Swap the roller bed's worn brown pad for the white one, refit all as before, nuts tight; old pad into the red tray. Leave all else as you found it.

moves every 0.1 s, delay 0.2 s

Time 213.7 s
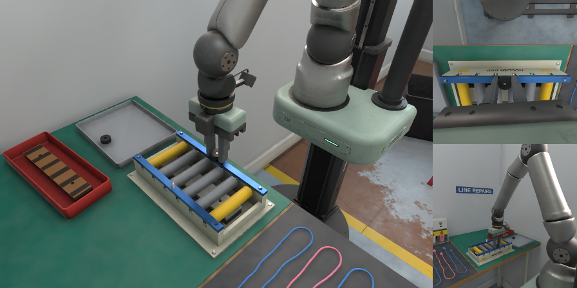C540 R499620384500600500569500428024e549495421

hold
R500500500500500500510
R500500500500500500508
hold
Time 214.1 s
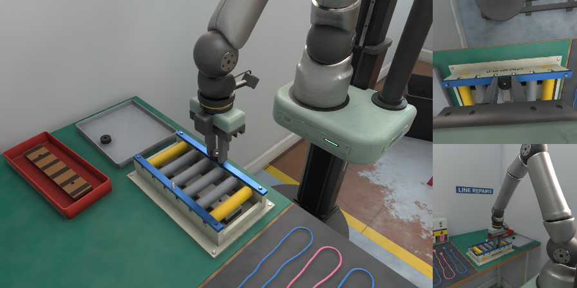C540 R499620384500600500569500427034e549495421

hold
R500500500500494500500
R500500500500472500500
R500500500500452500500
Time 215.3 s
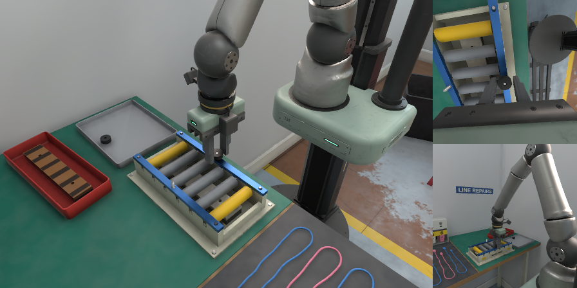C540 R499620384500600500550500586032e544495427

R500500500500442499500
R501500500500442499500
R500500500500442500500
R500500500500442500500
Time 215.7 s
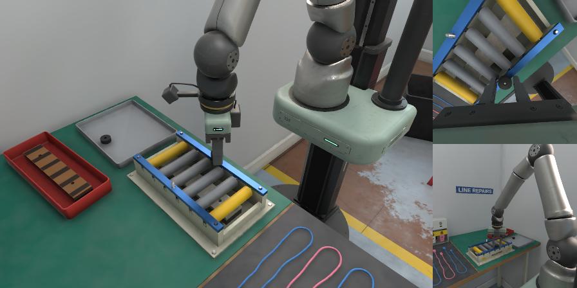C540 R499620384500600500474500597032e540495430

R500500500500442499500
R499500500500442500500
R500500500500442500500
R501500501500442500500
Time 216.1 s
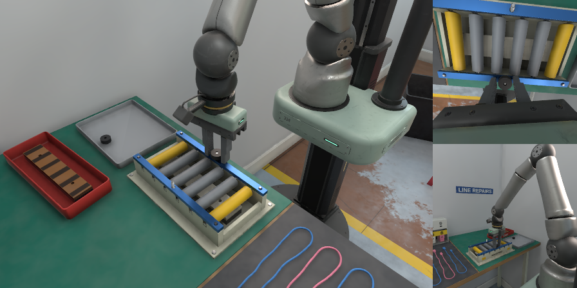C540 R499620384500600500408500540032e537496434

R500500500500442500500
R500501500500442500500
R499501500500442500500e486504512
R500500500500442500500
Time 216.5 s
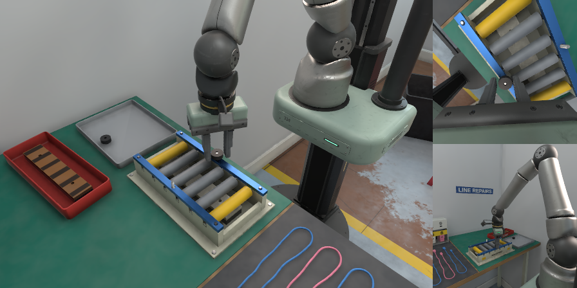C540 R499620384500600500412500453032e533496437

R500500500500442500500
R500500500500442500500
R500500500500442500500
R500500500500442500500
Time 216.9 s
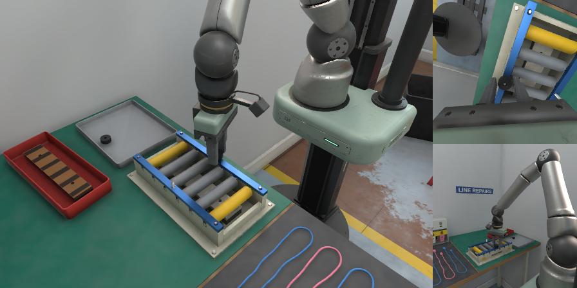C540 R499620384500600500481500402032e527499443

R500500500500442500500
R500500500500448500500e480511516
R500500500500469500500
R500500500500490500468
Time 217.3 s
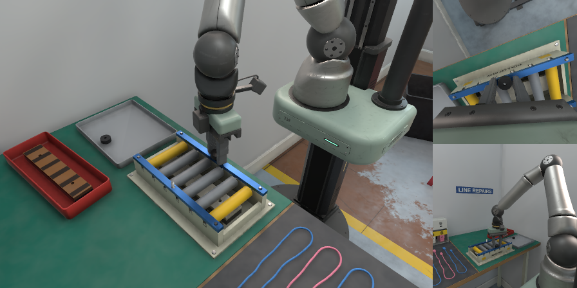C540 R499620384500600500562500422032e519503450

hold
hold
hold
R500500500500506500500
R500500500500528500500
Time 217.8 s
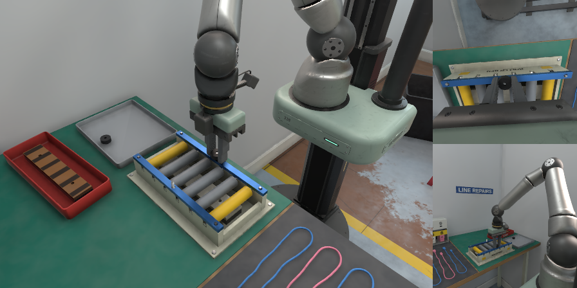C540 R499620384500600500569500428024e518503451

R500500500500549500500
R500500500500557500500
R500500500500558500500
R500500500500558500500
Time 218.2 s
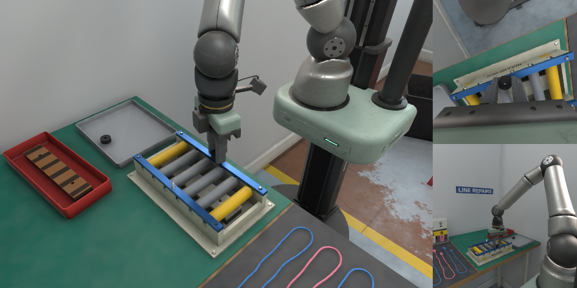C540 R499620384500600500524500403024e524500445

R500500500500558500500
R500500500500558500500
R500500500500558500500
R500500500500558500500
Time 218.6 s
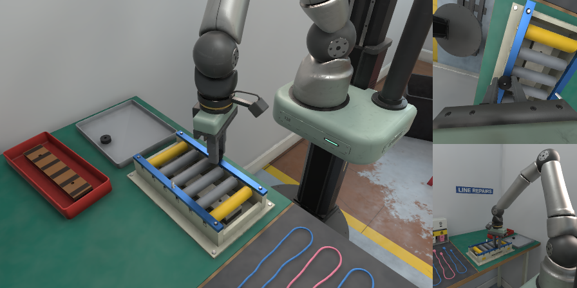C540 R499620384500600500439500421024e530497439

R500500500500558500500
R500500500500558501500
R500500500500558501500
R500500500500558500500
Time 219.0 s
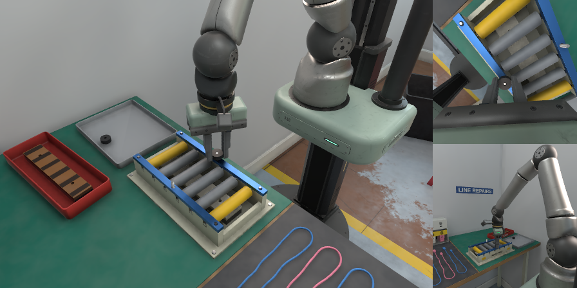C540 R499620384500600500400500498024e535496435

R500500500500558500500
R500500500501558500500
R500500500501558500500e506500495
R500500500501558500500
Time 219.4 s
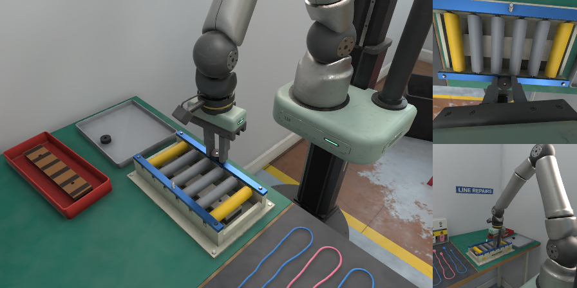C540 R499620384500600500436500577024e539495431

R500500500500558500500
R500500500501558500500
R500500500501558500500
R500500500501558500500
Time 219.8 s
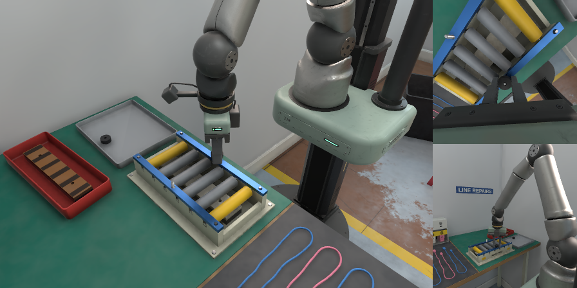C540 R499620384500600500520500598024e542495428

R500500500501558500500
R500500500501558500500
R500500500501558500500
R500500500501558500500
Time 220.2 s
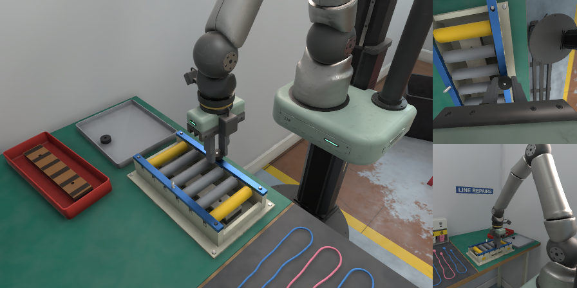C540 R499620384500600500589500546024e545495425

R500500500501558500500
R500500500500558500500
R500500500500553500500
R500500500500531500500
